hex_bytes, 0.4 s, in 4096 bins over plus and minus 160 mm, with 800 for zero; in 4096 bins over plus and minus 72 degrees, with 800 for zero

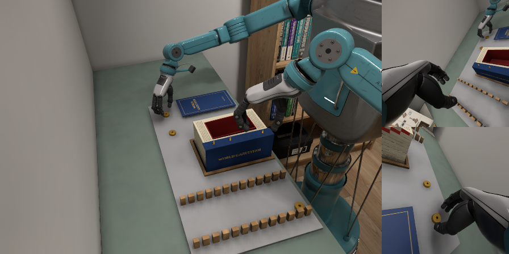R -142 702 976, 0 100 0, -57 0 -82, 40, tips 15 19 124, 23 74 126, 7 75 126. L 133 437 526, 0 100 0, 99 0 -16, 46, tips 15 -16 124, 24 -77 125, 7 -77 125. Base. Camera 748, -3 64 77, 100 5 0

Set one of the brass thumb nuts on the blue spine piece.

8107E78EB80B7F67FE939800800800800800800800800800800800800800800800865800800800800800800800800800800800800
